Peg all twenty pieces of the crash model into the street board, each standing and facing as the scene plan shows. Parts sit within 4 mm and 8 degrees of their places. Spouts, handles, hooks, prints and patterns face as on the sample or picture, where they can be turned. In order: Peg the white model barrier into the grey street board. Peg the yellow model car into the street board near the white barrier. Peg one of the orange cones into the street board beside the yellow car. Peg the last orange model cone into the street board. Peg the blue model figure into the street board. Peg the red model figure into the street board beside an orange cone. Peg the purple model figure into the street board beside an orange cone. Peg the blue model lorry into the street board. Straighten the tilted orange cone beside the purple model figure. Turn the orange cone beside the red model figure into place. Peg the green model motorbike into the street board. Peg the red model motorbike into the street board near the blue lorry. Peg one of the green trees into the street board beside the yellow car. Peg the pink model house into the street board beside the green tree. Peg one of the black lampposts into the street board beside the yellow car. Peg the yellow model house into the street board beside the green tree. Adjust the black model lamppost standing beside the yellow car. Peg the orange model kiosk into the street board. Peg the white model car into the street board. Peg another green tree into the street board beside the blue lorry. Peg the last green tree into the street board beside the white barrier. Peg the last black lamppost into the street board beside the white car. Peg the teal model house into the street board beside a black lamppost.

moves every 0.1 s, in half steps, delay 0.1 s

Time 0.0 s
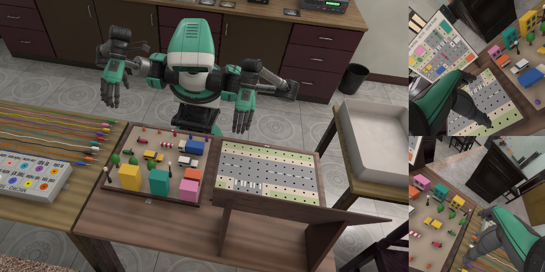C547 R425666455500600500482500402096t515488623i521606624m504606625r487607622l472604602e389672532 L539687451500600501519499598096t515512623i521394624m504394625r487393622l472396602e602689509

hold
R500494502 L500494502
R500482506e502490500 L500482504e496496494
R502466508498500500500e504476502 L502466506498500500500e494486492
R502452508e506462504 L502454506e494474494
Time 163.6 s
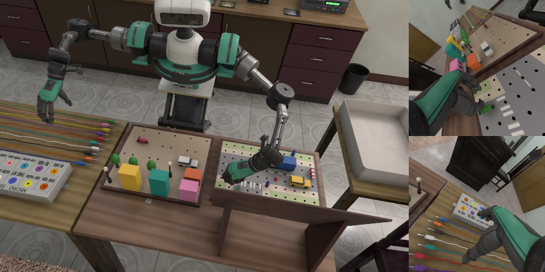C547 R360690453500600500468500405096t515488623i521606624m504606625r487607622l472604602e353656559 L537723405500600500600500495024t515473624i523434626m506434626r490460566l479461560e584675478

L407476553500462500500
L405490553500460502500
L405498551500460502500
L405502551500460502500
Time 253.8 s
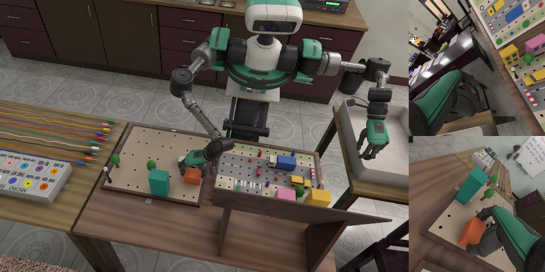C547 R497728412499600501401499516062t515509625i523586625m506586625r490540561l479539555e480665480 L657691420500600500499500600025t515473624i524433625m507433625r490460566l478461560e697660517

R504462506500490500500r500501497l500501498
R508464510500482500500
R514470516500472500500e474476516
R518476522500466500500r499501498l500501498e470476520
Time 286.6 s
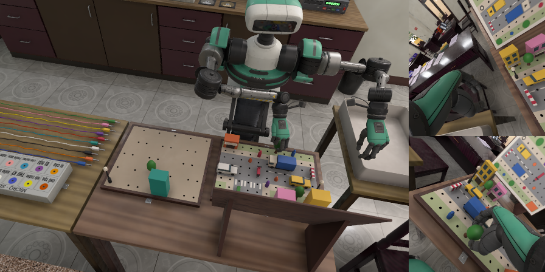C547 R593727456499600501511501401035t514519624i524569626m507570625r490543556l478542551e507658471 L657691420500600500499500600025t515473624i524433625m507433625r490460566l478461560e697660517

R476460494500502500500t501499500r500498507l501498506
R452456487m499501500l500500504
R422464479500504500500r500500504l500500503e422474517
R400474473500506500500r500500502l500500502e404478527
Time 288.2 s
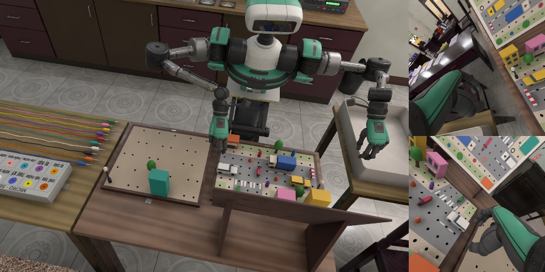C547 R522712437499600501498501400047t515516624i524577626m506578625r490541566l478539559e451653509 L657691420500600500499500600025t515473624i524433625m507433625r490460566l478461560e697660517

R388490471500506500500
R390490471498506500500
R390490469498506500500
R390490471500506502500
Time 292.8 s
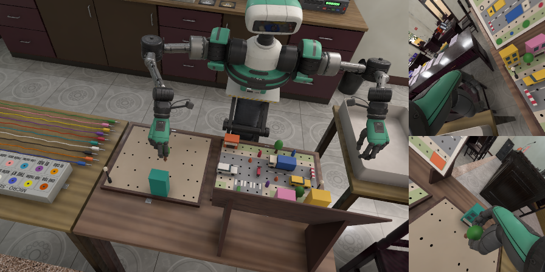C547 R471703422500600500497500400030t514521624i524566626m506567625r490542556l478541551e443655527 L657691420500600500499500600025t515473624i524433625m507433625r490460566l478461560e696660517

R614498521500476500500e508492474
R614500521500476498500e510486472
R614502521500474498500
R616502521500474498500
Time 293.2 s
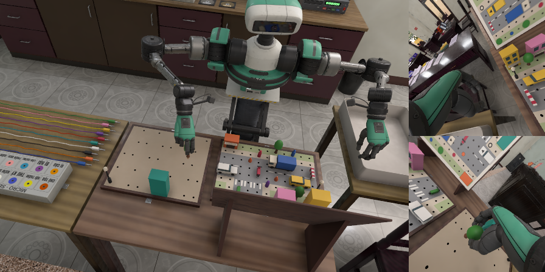C547 R495702426499600499514500401030t515521624i524566626m506567625r490543556l478542551e445653523 L657691420500600500499500600025t515473624i524433625m507433625r490460566l478461560e696660517

R616506521500476500500
R614502519500476500500
R614504521500476498500e529486446
R614502521500476498500e533482444
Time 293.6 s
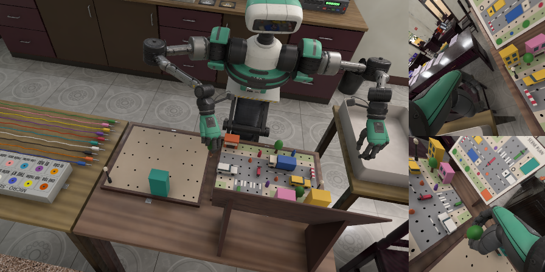C547 R518703430499600499531500405030t515521624i524566626m506567625r490543556l478542551e449652513 L657691420500600500499500600025t515473624i524433625m507433625r490460566l478461560e697659517

R614502521500476498500
R614502521500476500500
R614502521500476500500
R614502521500476498500e557488439
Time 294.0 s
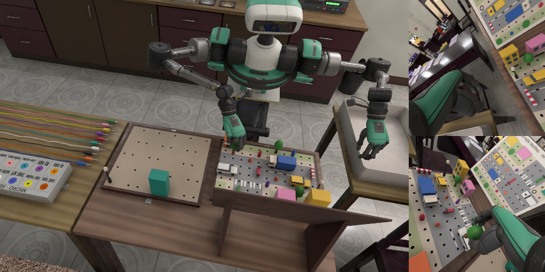C547 R541704435500600500547500412030t515521624i524566626m506567625r490543556l478542551e457649501 L657691420500600500499500600025t515473624i524433625m507433625r490460566l478461560e696660517

R614502521498476498500
R614502521498476498500
R614504521500476498500
R614502521500476500500e579500447
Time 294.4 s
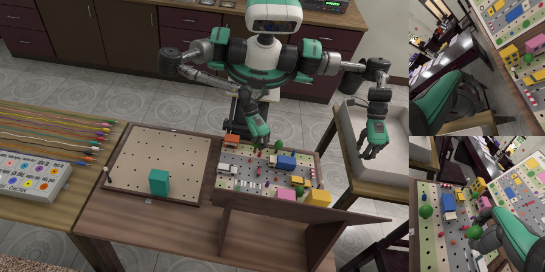C547 R565704439500600499561499421030t515521624i524566626m506567625r490543556l478542551e469648488 L657690420500600500499500600025t515473624i524433625m507433625r490460566l478461560e697660517

R614502521500476500500e583494453
R614502521498476498500
R612502521498476498500
R612504521500476498500
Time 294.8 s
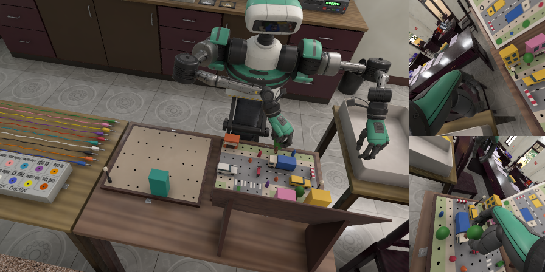C547 R585705442500600500573500431030t515521624i524566626m506567625r490543556l478542551e486647478 L657691420500600500499500600025t515473624i524433625m507433625r490460566l478461560e696660517

R612504521500476498500e594508475
R614510521498476498500e598512481
R610518519498476498500e598534485
R604528519498478498500e590568491
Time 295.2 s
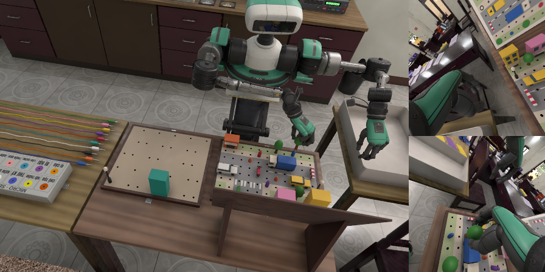C547 R608706447501600500583499445030t515521624i524566626m506567625r490543556l478542551e506650472 L657691420500600500499500600025t515473624i524433625m507433625r490460566l478461560e696660517

R584544515500482498500e574578497
R560552511498488500500e558562503
R534552504498494500500i498488497m500495499e532552504
R514542500e512548506
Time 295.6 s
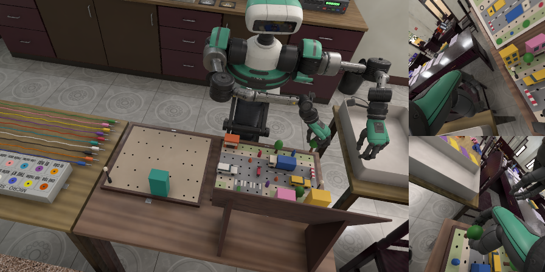C547 R630714451501600500591499458030t515521624i524566626m506567625r490543556l478542551e522662471 L657691420500600500499500600025t515473624i524433625m507433625r490460566l478461560e696660517

R502530498
R498518500500500498500
hold
hold
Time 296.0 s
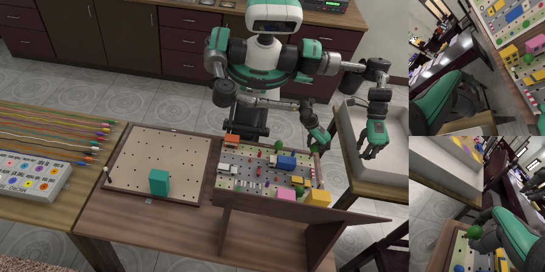C547 R632721451501600499591498459030t515522624i524566626m506568625r490543556l478542551e524669472 L657690420500600500499500600025t515473624i524433625m507433625r490460566l478461560e697660517

hold
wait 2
R500502500
R502504500500500502500
R502506500
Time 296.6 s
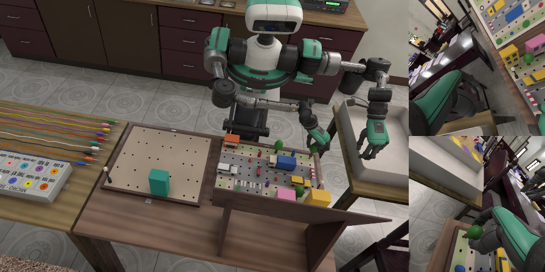C547 R631722451502600499591498459030t515521624i524566626m506568625r490543556l478542551e524670472 L657691420500600500499500600025t515473624i524433625m507433625r490460566l478461560e697660517

R500506502
R500510502
R498512500e498520502
Rt502517496i499487496
